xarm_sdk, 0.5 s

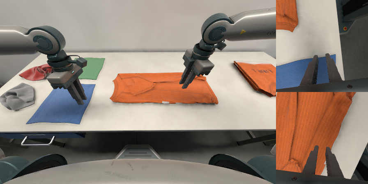R 468 -246 922, 0 0 -100, -99 -17 0, 22. L 375 274 910, -21 0 -98, -98 1 21, 23. Base. Head 0 52. Camera 129 1 1289, 61 0 -79, 0 -100 0
right.set_servo_cartesian([468.1, -245.8, 921.6, -179.9, 0.0, -80.3])
right.set_gripper_position(146)
left.set_servo_cartesian([374.7, 273.7, 910.4, 168.1, -0.2, -90.4])
left.set_gripper_position(150)
base.move(0.0, 0.0, 0.0)
head.move(0.0, 52.0)

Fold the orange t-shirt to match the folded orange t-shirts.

right.set_servo_cartesian([476.2, -236.7, 923.2, -180.0, 0.1, -78.1])
right.set_gripper_position(156)
left.set_servo_cartesian([376.6, 269.0, 909.8, 168.4, 0.1, -87.9])
base.move(-0.1, 0.0, 0.0)
